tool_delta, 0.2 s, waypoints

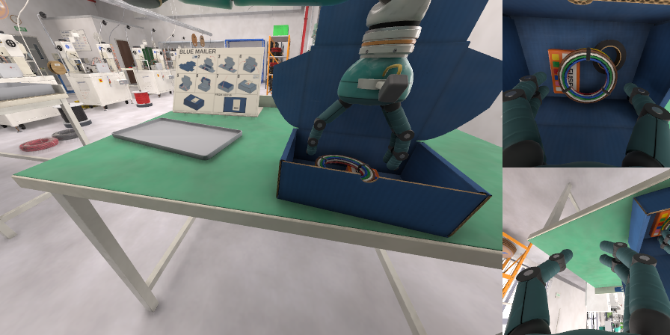R 372 45 95, 27 91 32, -83 5 56, 40, tips 0 -29 145, 12 28 146, -12 28 146. L 181 141 276, 1 100 0, -94 1 34, 115, tips 0 67 145, 12 -65 147, -12 -65 147. Base. Head 25 32. Camera 208, 0 53 85, 100 0 0

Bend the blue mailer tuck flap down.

R500500500500500500499t500500500i500500500m500499500 L503500468500500500501t500501500i500500500m500500500 B500500500 E499500
